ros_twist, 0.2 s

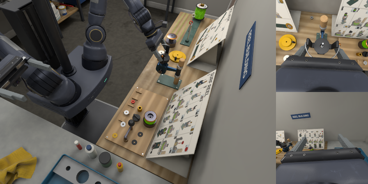R 215 -309 413, 99 13 -7, 13 -99 -2, 110. L 456 247 187, 61 -1 -79, -2 -100 0, 89. Base. Camera 624 -494 802, -24 57 -79, 91 41 2

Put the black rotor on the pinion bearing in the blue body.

right_twist: {linear: {x: 0.000, y: 0.000, z: 0.000}, angular: {x: 0.00, y: 0.00, z: 0.00}}
right_gripper: {position: 0.110}
left_twist: {linear: {x: -0.002, y: -0.003, z: -0.022}, angular: {x: 0.00, y: 0.00, z: 0.00}}
left_gripper: {position: 0.080}
cmd_vel: {linear: {x: 0.000, y: 0.000}, angular: {z: 0.00}}
